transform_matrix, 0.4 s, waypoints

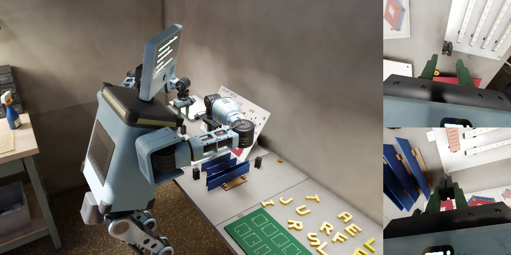R 446 -4 1001, 1 0 -100, 2 100 0, 27. L 440 283 990, 0 0 -100, -100 0 0, 41. Base. Camera -341 -1061 1842, 46 73 -51, 85 -53 1
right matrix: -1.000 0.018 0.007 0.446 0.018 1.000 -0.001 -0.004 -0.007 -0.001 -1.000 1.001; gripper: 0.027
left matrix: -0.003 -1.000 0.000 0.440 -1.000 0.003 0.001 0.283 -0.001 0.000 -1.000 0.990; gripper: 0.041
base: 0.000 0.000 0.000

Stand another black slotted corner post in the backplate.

right matrix: -1.000 0.002 0.006 0.439 0.002 1.000 -0.001 -0.001 -0.006 -0.001 -1.000 0.995; gripper: 0.000
left matrix: -0.003 -1.000 0.001 0.440 -1.000 0.003 0.001 0.283 -0.001 -0.001 -1.000 0.990
